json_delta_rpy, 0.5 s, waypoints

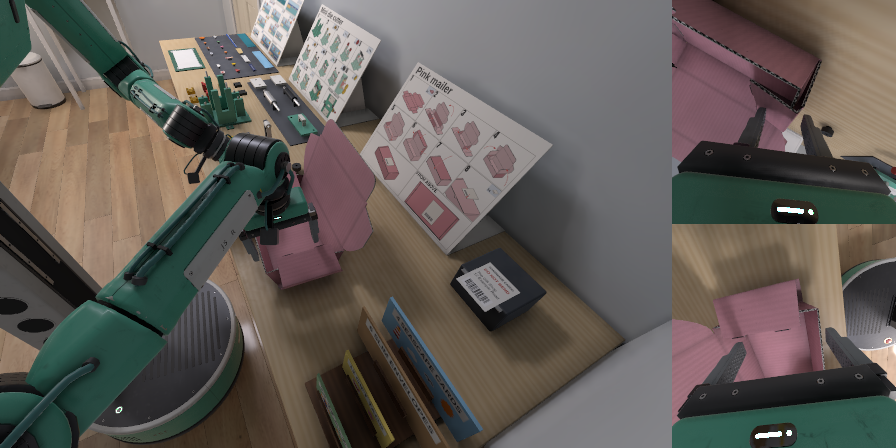R 475 -236 89, 13 1 -99, -99 0 -13, 110. L 481 1 67, 72 -23 -65, -4 93 -38, 49. Base. Camera 421 -621 569, 26 63 -74, 94 -32 5

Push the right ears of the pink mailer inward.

{"right": {"position": {"x": 0.6, "y": -4.4, "z": -20.0}, "rotation": {"roll": -0.4, "pitch": 0.4, "yaw": 1.2}}, "left": {"position": {"x": -0.2, "y": -0.1, "z": -1.7}, "rotation": {"roll": 0.4, "pitch": 0.2, "yaw": 0.0}}, "base": {"forward": 0.3, "left": -0.2, "turn_left": 0.0}}
